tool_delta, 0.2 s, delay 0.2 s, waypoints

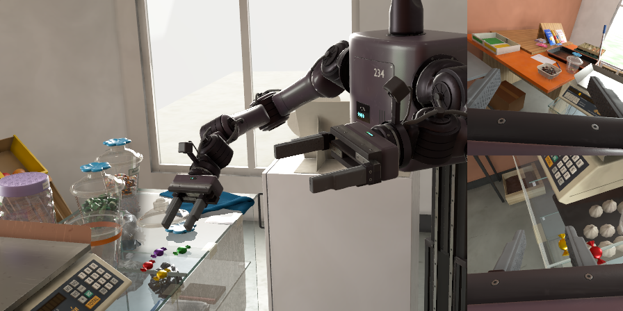R -150 522 1386, -40 54 -74, -85 7 52, 49. L 75 262 889, -95 7 -31, -32 -13 94, 110. Base. Camera 638, -2 26 96, 100 6 0

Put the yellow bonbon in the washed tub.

R477518527474490509500 L500500500500500500500
